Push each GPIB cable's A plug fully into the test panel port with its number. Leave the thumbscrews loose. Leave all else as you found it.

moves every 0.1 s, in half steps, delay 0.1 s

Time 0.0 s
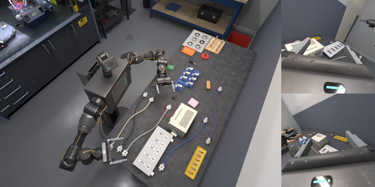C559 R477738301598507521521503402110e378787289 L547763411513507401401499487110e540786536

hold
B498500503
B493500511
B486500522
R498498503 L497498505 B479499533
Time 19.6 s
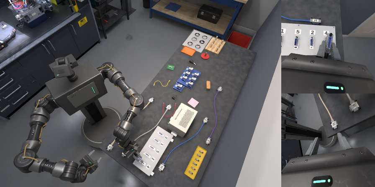C559 R421796304522571567568538438060e346730282 L497806298552573456432503426018e491744380

L514544493500480507500e471516479
L508548496499490504500e486528488
L503536499
L499518502
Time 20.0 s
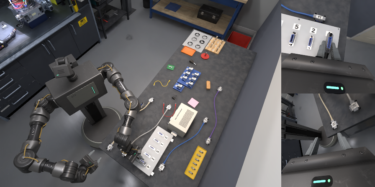C559 R421796304522571567568538438060e346730282 L500814296553576464444500417018e484746375

hold
hold
hold
L502502501502500501500
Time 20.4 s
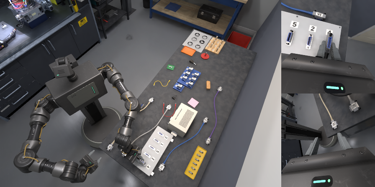C559 R421795304522571567569538438060e346730282 L500816296553576464444500417018e485747375

L502506501502498504500
L500506500
L498506499
L499506502
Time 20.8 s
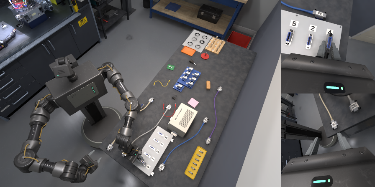C559 R421796304522571567568538438060e346730282 L500817296552577465444500417018e484748375

L499508502502500501500
L499510502
L499512502502500504500
L499516502504498505500
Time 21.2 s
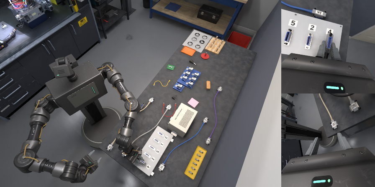C559 R421796304522571567568538438060e346730282 L500819296552577464444500417018e484749375

L499520502506498506500
L499522502506500506500
L499524502
L500524500506500506500
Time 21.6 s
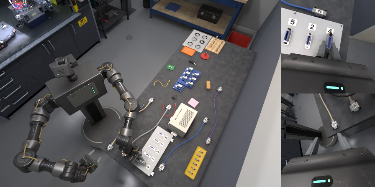C559 R421795304522571567569537438060e346730282 L500820296551579465444500417018e484749375

hold
hold
L500518500500500500500
hold
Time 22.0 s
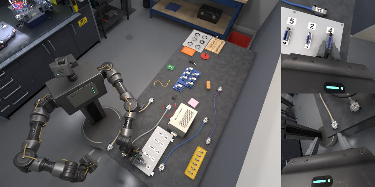C559 R421795304522571567569537438060e346730282 L500820296550579466444500417018e483750375

hold
hold
L500512500
L500506500
L500502500501500498500
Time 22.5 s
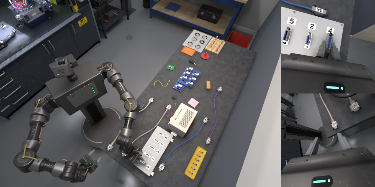C559 R421795304522571567569537438060e346730282 L500820296551579466444500417018e484750375

L500496500
hold
L500496500498500499500
hold
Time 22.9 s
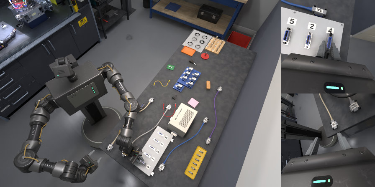C559 R421796304522571567568538438060e346730282 L500820296551579466444500417018e483749375

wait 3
L500494500
L500492500
hold
hold
L500492500498498499526
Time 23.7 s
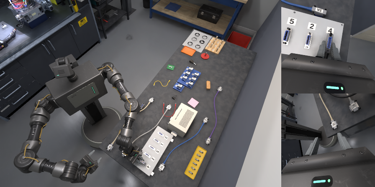C559 R421796304522571567568538438060e346730282 L500820296551579466444500417018e484749375

hold
L499492502
hold
hold
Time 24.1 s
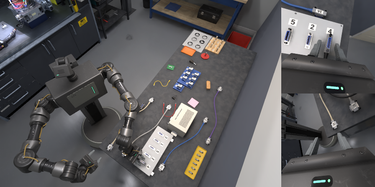C559 R421795304522571567569538438060e346730282 L500819296551579466445500417044e484749375

hold
hold
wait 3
L500502500
L500504500
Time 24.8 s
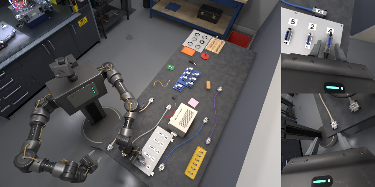C559 R421796304522571567568538438060e346730282 L500819296551579466445500417044e484749375

hold
hold
hold
R513498516504502501484 L495478504
R530498534511506502500 L490454508500502500500
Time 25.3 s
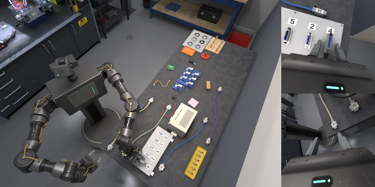C559 R421796304522571567568538438060e346730282 L500820296551579466445500417044e484749375

R548496555517512507500 L487430516500506500500e516442513
R559494570521514509500 L487422527500510500520e525422524
R567494577523516508500 L494432539500520500500e544414543
R568494578523516508500 L503452550502530501500e564432563
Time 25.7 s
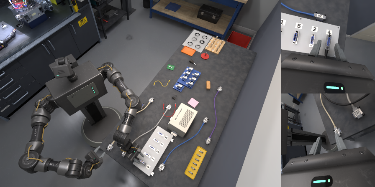C559 R430795314524565572562547438044e350736282 L498807299550578463441500419044e487739377

R568496575523516508500 L507466555502536501500
R564494570522516507500 L508468553500536500500
R552496556517514507500 L507468552500536500500
R534496539512508503500 L504468548499534502500
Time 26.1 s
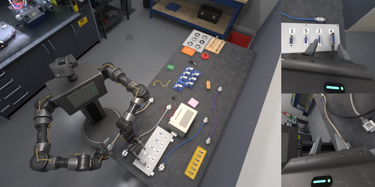C559 R444794329529554579552560440044e358747284 L499799309541578453424500435064e501728391

R517496521506504502500 L501474539501528503500
L501482527500518500500
L501492513500510500500
hold
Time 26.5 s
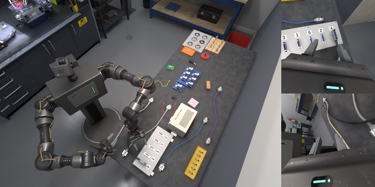C559 R449793335531550581549565441044e361751285 L499793317531578445413500451064e510725405

L500500500
hold
R500500500
hold
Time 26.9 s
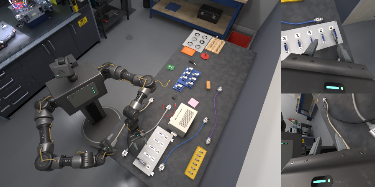C559 R449793334531550581549565441044e361751285 L500793318529578445412499452064e511725406

B502500504
B507500514
B514500529
R506502502 L504502501 B522501544
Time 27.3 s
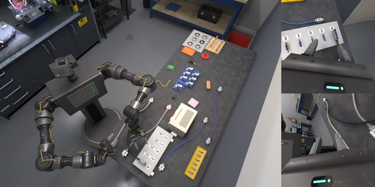C559 R450793335530550581550565442044e364751284 L501792319530578445413499451064e512725407

R509504501502500501500 L508504503 B528501556
R506502502 B534502566
B537502573
L502500501 B538503575
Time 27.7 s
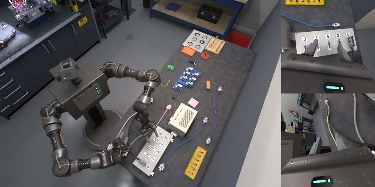C559 R472793340517550585558565451044e394751276 L525793332538578451422499438064e521725421

B537503574
B535502569
B531502560
B526502551
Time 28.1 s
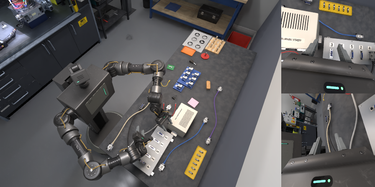C559 R500793353498550587567565464044e437751274 L553793357548578460437499423064e530725443

B520501540
L496498499 B512501522
L495496497
R493498496 L494496494
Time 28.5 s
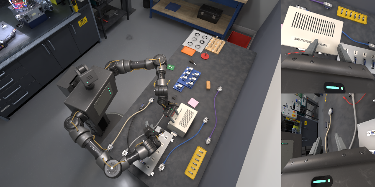C559 R514794362488550586570565472044e461751276 L566793372552578466446499416064e533726455

hold
hold
hold
hold
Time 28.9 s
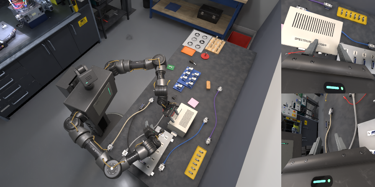C559 R513793361488550586571565472044e461751276 L565792371552578466446499416064e533725454

hold
hold
R510500521503504502500 L492502512500508500500
R524500544508510505500 L485508526500518500500
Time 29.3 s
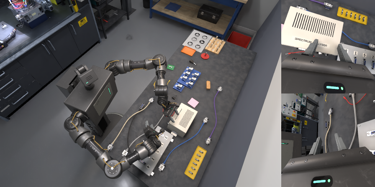C559 R513793362488550586571565472044e461751276 L566793372552578466446499416064e533725454

R537502572513516509500 L479514543500526500500
R546500587517522511500 L473516552498534499500
R550502592518524509500 L468516556498538499500
R547500586518522509500 L467516555499538502500
